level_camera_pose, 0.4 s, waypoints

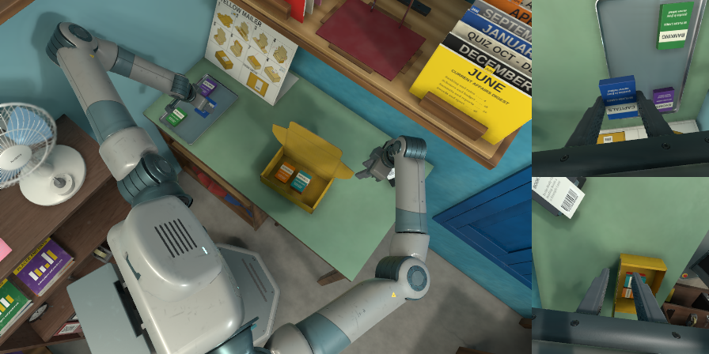R 336 1114 437, -21 97 15, -57 0 -82, 40. L -245 1246 769, 20 94 27, -79 -1 62, 54. Base. Camera 1369, 0 94 35, 100 0 0
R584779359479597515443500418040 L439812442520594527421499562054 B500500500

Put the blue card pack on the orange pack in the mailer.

L467809413521594527420500560044
